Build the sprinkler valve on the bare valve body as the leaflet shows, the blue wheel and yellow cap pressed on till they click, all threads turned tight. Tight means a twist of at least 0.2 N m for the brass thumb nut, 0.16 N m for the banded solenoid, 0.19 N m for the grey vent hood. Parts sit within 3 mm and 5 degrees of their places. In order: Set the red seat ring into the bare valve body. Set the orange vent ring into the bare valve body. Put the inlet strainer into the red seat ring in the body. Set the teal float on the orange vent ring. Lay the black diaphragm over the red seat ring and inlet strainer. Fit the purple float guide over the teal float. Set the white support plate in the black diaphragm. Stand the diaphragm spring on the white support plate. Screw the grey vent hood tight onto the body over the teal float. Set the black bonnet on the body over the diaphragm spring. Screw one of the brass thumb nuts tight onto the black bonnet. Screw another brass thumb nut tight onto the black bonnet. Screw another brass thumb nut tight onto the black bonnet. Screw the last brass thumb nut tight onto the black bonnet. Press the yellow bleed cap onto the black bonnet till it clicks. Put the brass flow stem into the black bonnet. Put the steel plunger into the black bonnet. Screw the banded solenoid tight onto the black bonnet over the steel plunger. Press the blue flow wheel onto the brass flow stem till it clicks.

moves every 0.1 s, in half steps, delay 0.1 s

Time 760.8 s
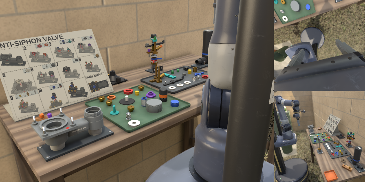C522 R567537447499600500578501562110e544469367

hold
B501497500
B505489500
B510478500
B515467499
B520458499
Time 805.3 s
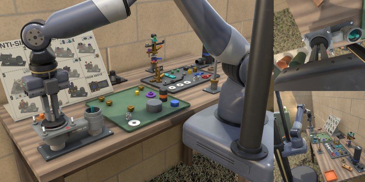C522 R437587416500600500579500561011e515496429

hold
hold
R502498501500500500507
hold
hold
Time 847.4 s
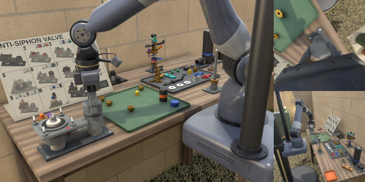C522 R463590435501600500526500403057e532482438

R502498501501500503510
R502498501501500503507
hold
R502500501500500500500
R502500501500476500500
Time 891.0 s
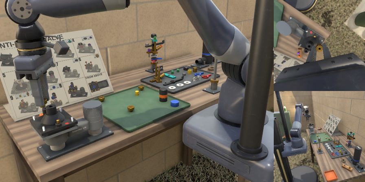C522 R436571404500600501497501400023e517495424

R502536496
R504522502
R501506503
hold
hold
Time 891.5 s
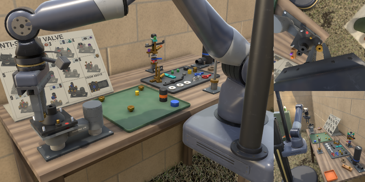C522 R435579402500600500504500400023e515498423

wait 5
R504508502
R504520502
R502522501
R502518501
R502516501
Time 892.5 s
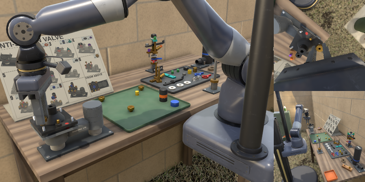C522 R435582402500600500504500400023e514498423

R502514501
R502508501
R502502501
hold
hold
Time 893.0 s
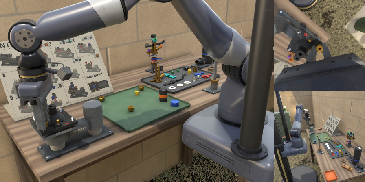C522 R436585402500600500504500400023e514499423

R502500501500546500500
R500500500500592500500
R500500500499608502500
R500500500499610502500
R502500501499612502500
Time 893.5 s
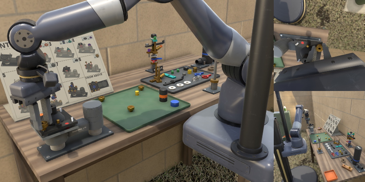C522 R435585402500600500452500413023e513499423

R502500501500608500500
R501500503498608499500
R501500503499608502500
R501500503500610500500
R503500503500610500500
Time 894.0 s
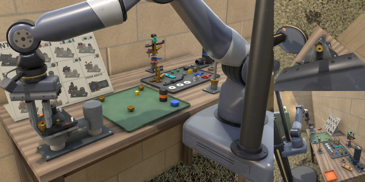C522 R435585402500600500400500509023e513500423

R503500503499610502500
R503500503499610502500
R503500503500608500500
R503500503500612500500
R506500502500612500500
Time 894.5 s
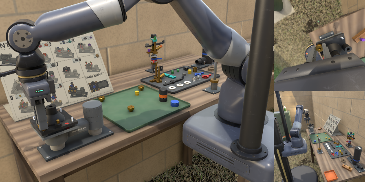C522 R435585402500600500457500590023e513500423

R506500502500610500500
R506500502500610500500
R506500502500608500500
R506500502500608500500
R506500500500610500500
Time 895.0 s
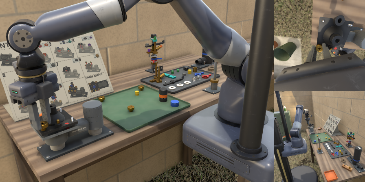C522 R435586402500600500557500582023e513500423

R506500500499610502500
R504500500499610502500
R504500500497608501500
R504500500497610501500
R504500500499610502500
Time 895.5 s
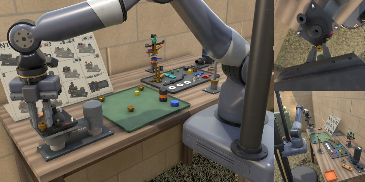C522 R435586403500600500600500492023e513500423

R504500500499610502500
R503500499499608502500
R503500499499600502500
R503500499499564502500
hold
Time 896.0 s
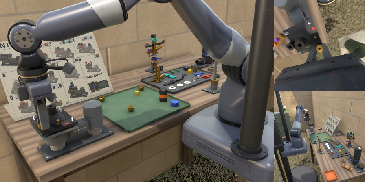C522 R435586402500600500549500413023e513499423

R502500501500504500500
hold
hold
R502500501500500500510
R502500501500500500507
hold
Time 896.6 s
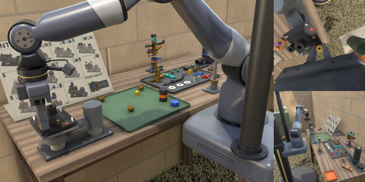C522 R435586402500600500545500411023e513499423

hold
R502496501500492500500
R502496501500452500500
R502498501500412500500
R502498501500396500500
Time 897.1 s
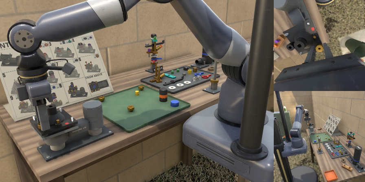C522 R435586402500600500559500419030e513499423

R502498501500392500500
R502496501500390500500
R502496501500390500500
R500498500500390500500
R500498500500390500500
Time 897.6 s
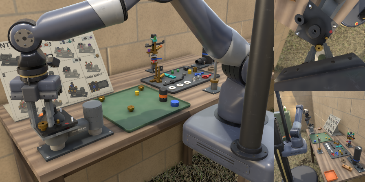C522 R435585402500600500600500508030e514499423

R502498501501390498500
R502498501501390498500
R502498501500390500500
R502498501500390500500
R502498501500390500500
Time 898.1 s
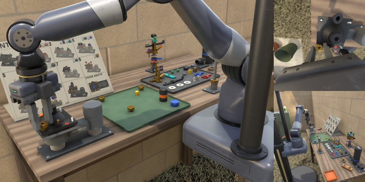C522 R435585402500600500543500590030e513499423

R502500501500390500500
R504498502500390500500
R504498502500392500500
R502498501502392501500
R502500501502392501500
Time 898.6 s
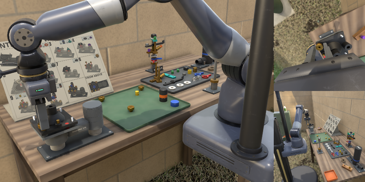C522 R435585402500600499443500582030e513499423

R502498501501392498500
R502498501501390498500
R502500501500390500500
R502500501500390500500
R502498501500390500500
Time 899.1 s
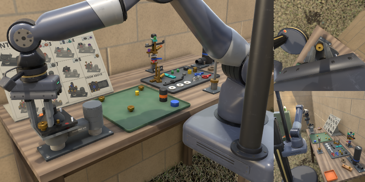C522 R435585402500600500400500493030e513499423

R502498501500390500500
R502498501500390500500
R502498501500392500500
R502498501500390500500
R502498501500398500500
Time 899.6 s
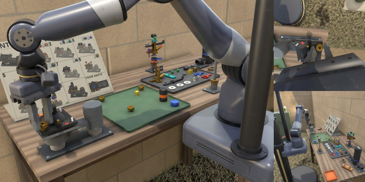C522 R435585402500600500447500415030e513499423

R502498501502436501500
R502498501500478500500
R502498501500496500500
R502500501500500500485
hold
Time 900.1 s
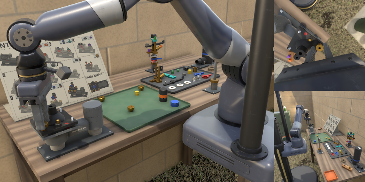C522 R435585402500600500504500400030e513499423

hold
hold
R502498501500508500500
R502500501500548500500
R502500501499588502500
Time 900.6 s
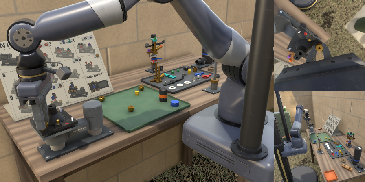C522 R435585402500600500502500400024e513499423

R502500501499606502500
R502500501500608500500
R504500502500608500500
R504500502499610502500
R503500503499610502500
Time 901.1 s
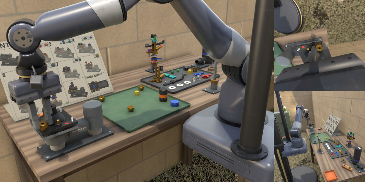C522 R435585402500600500420500440024e513499423

R503500503500610500500
R503500503500612500500
R504500502499608502500
R504498502499608502500
R504498502500612500500
